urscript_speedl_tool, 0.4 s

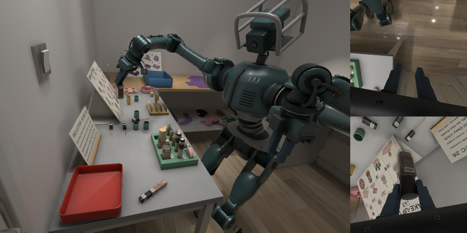R -245 243 850, -52 84 16, -30 0 -95, 30. L 306 271 390, 0 100 0, 15 0 -99, 28. Base. Camera 1305, 5 43 90, 99 -11 0

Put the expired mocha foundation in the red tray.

speedl(in_tool([0.000, 0.000, 0.000, 0.00, 0.00, 0.00]), a=5) # right
rq_move(209) # right
speedl(in_tool([0.000, 0.000, 0.000, 0.00, 0.00, 0.00]), a=5) # left
rq_move(189) # left
set_base([0.022, 0.005, -0.050])
